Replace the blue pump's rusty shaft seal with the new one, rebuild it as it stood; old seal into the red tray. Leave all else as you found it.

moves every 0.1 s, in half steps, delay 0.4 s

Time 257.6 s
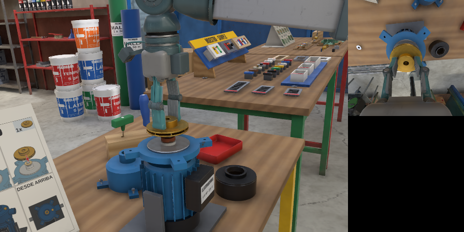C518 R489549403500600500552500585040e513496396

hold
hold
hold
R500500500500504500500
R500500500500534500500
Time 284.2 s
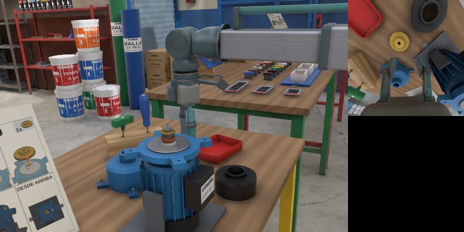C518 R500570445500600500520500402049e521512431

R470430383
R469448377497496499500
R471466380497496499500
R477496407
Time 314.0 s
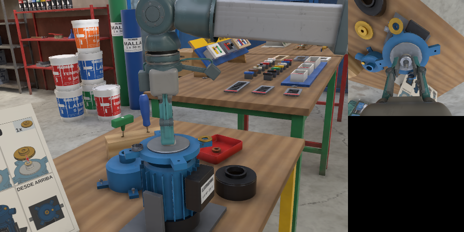C518 R489557403500600500503500400040e513503396

R497452499
R488426495500496500497
R472422491500490500494
R440454484500478500500
R418496479500468500494
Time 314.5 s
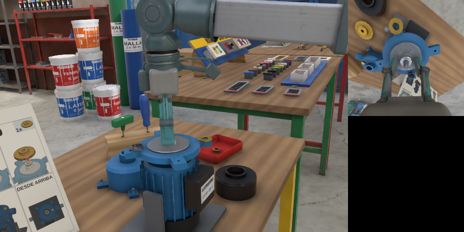C518 R489555403500600500503500400042e513500396

R423532480500468500500
R448546487500474500500
R475536494500484500500
hold
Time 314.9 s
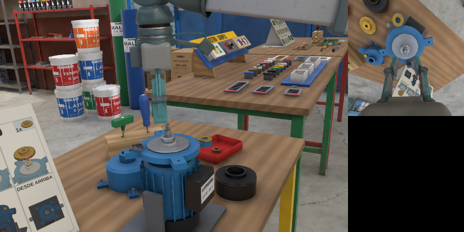C518 R483545402500600500510500401035e505492394

hold
hold
hold
R500514500
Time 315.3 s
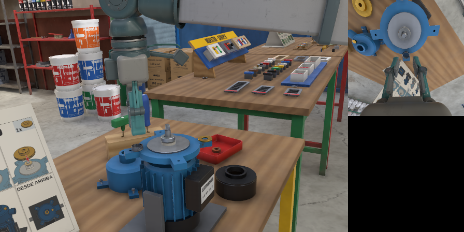C518 R474551399500600500524500403034e498497393

R500528500
R500534500
R500532500
R500528500
R500524500
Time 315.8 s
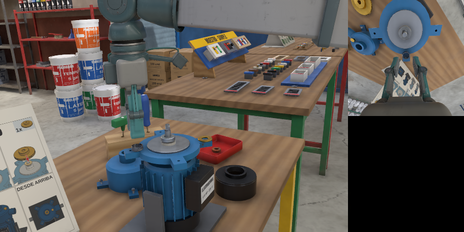C518 R474552399500600500525500403034e498499393

R500516500
hold
hold
R500500500500500500487
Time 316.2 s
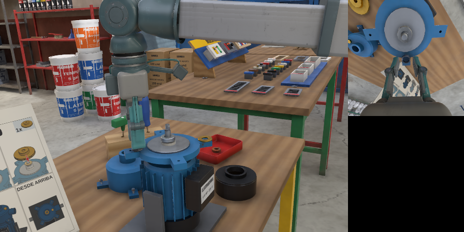C518 R474558399500600500525500403034e498504393

hold
hold
hold
hold
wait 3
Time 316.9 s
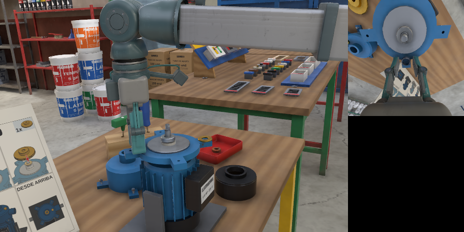C518 R474559399500600500525500403034e498505393

hold
R500500500500500500497
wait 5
R500482500
R503460501
R514434504
R529424506
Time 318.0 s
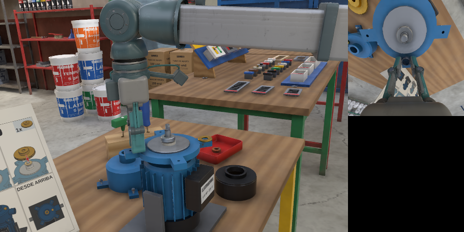C518 R474559399500600500525500403023e498505393

R552432513
R571454518
R571480518
R560498516
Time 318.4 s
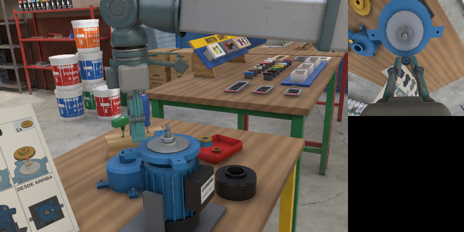C518 R476550400500600500525500403023e500497393

R536504509
hold
hold
hold
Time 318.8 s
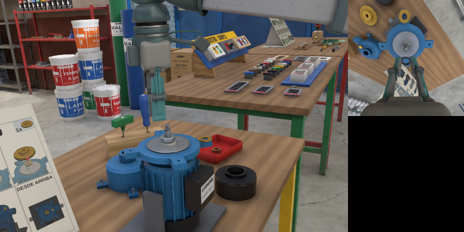C518 R487545403500600500525500403023e511492395

R500512500
R500522500
R500530500
R500528500
R500526500
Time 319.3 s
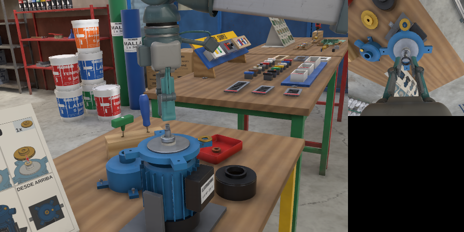C518 R489545403500600500525500403023e513493396

R500524500
R500526500
R500524500
R500518500
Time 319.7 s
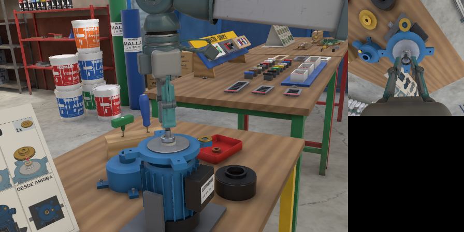C518 R489550403500600500525500403023e513497396

hold
hold
hold
hold
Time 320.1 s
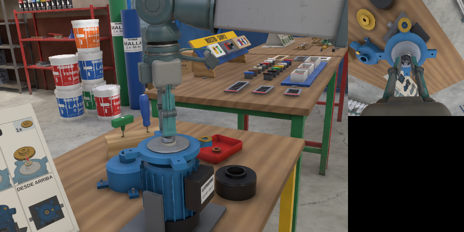C518 R489554403500600500525500403023e513500396

R500500500500500500511
hold
hold
hold
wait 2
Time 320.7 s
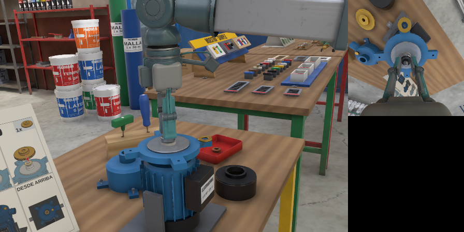C518 R489555403500600500525500403024e513501396

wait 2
R500476500
R505452501
R527438507500500500503
R554446512500500500505
R579484520
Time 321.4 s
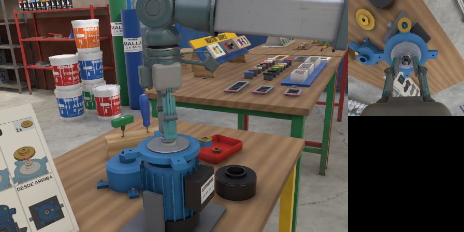C518 R489554403500600500525500403034e513500396

R590526523
R578550521
R558552515
R533536508
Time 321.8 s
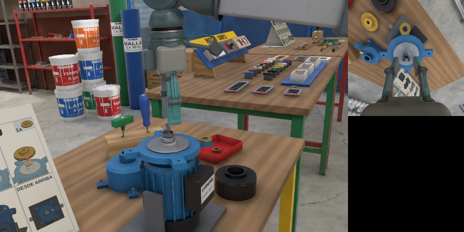C518 R495545405500600500525500403039e520493397

hold
hold
hold
hold
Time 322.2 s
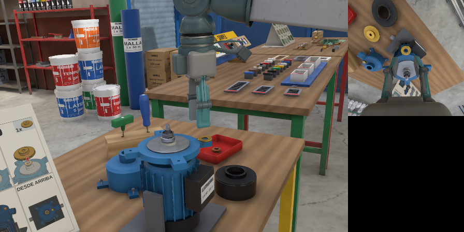C518 R507553408500600500525500403039e531500399

R500514500
R500526500
R500532500
R500530500
R500526500
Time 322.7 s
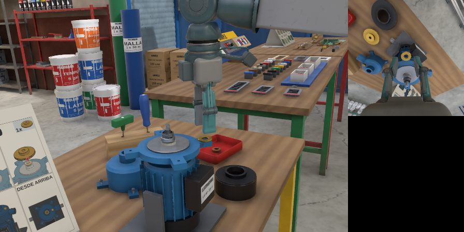C518 R508554408500600500525500403039e531501399

R500522500
R500516500
hold
hold
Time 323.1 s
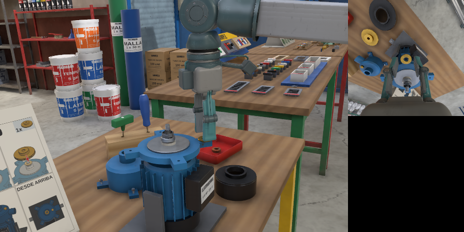C518 R508559408500600500525500403039e532505399

R500500500500498500488
hold
hold
hold
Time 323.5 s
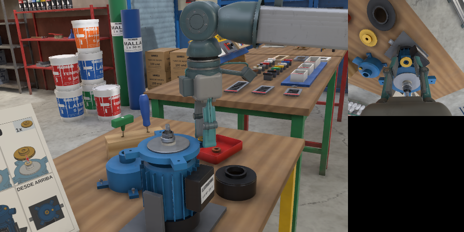C518 R508561408500600500525500403039e532507399

hold
R500500500500502500497
hold
hold
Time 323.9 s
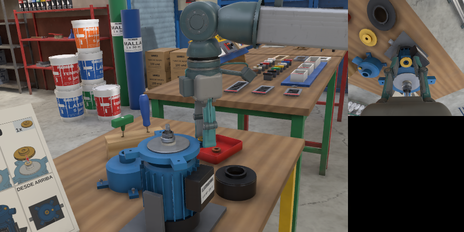C518 R508561408500600500526500403028e532507399

hold
R500482500
R499460498
R491436496
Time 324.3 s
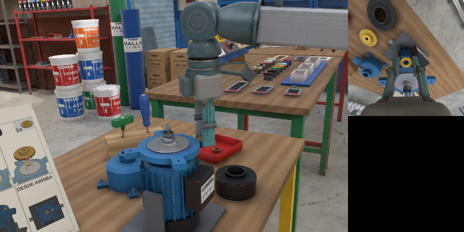C518 R508561408500600500525500403028e532507399

R478424494
R452426489
R429436482
R412456477
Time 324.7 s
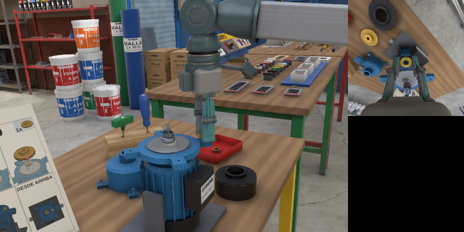C518 R508556408500600500525500403028e531502399

R412478477
R434506483
R464524491
R488524495
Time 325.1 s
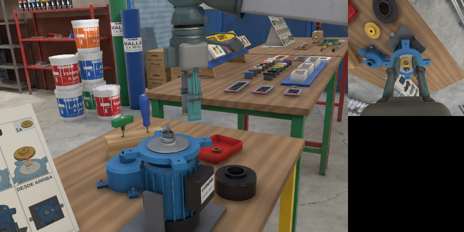C518 R498545405500600500525500403028e521492397

R497514499
hold
hold
hold
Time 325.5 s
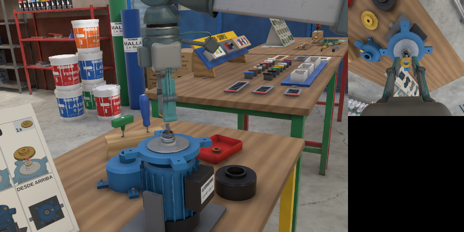C518 R489547403500600500525500403028e513494396

R500512500
R502522499
R502528499
R500526500
R500526500
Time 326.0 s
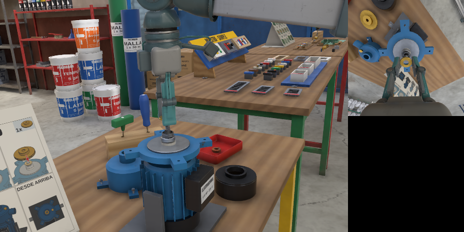C518 R489548403500600500525500403028e513495396

R500524500
R500518500
hold
hold
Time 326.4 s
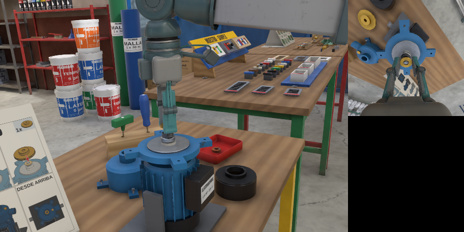C518 R489552403500600500525500403028e513499396

hold
hold
R500500500500498500512
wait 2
R500500500
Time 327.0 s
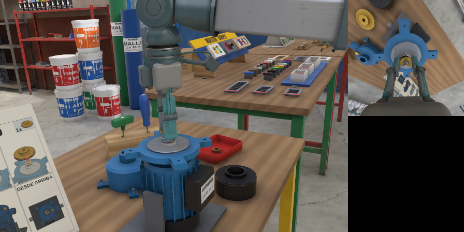C518 R490554403500600500525500403028e513500396

hold
hold
R500476500
R500454504
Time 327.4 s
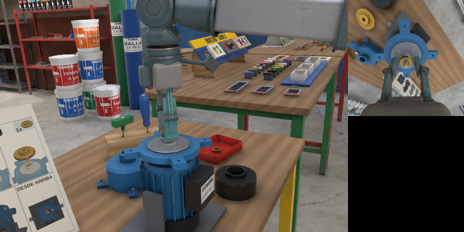C518 R490554403500600500526500403040e513500396

R505438525
R513442550500496500503
R521470583500492500500
R528506607499490498505
R529540615500490500500
R527560616500488500500
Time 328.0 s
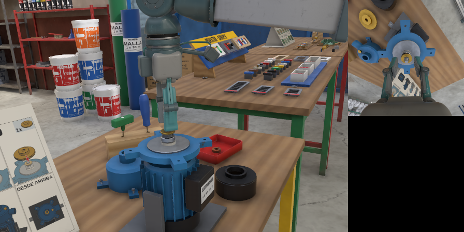C518 R490547405500600500526500403040e514493399

R527576609500488500500
R526586603500488500504
R524598592500488500500
R522604585500488500503
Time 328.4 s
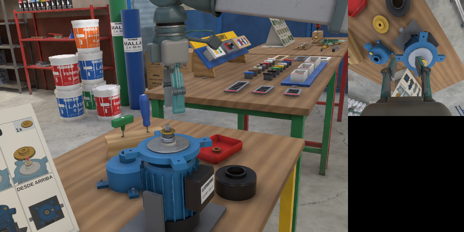C518 R494548423500600500531500405045e517496415

R521610578502488499500
R518614573502488499500
R514616564503490501500
R513612550501490502500
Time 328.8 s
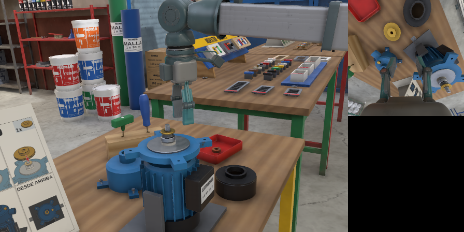C518 R499563440500600499538499408051e521510430

R510598533
R506576518500496500500
R502546508
hold
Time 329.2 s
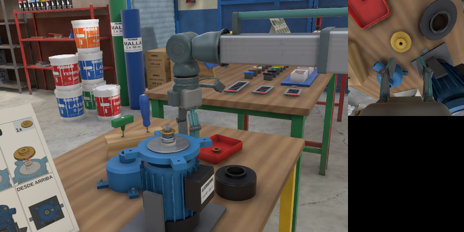C518 R501583452500600500544500410052e523527440

hold
hold
hold
R500518500
